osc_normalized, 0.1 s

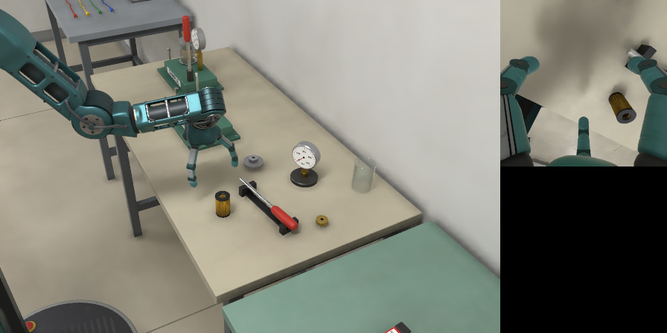R 533 -45 80, 9 2 -100, 20 -98 0, 130, tips 0 -74 153, 64 37 153, -64 37 153. Base. Camera 204 -1084 896, 32 73 -60, 92 -40 0

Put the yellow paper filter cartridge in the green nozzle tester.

[-0.001, -0.081, 0.032, 0.046, -0.070, -0.077, -0.56, 0.000, 0.009, -0.001, -0.024, -0.014, 0.000, 0.024, -0.014, 0.000, 0.000, 0.000, 0.000]
